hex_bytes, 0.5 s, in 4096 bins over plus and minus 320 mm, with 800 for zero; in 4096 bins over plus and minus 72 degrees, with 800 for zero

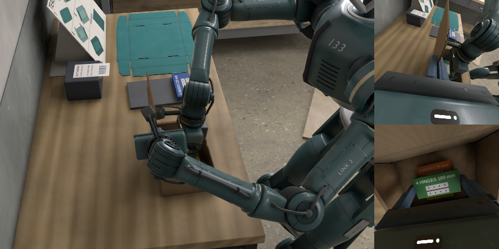R -23 936 986, -17 98 -2, -18 -1 98, 109. L -85 776 899, -15 43 89, 99 -1 17, 3. Base. Camera 970, -1 64 77, 100 2 0

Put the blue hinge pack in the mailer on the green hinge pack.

82181F74E7FD806800000800800800800800800FFF800800800
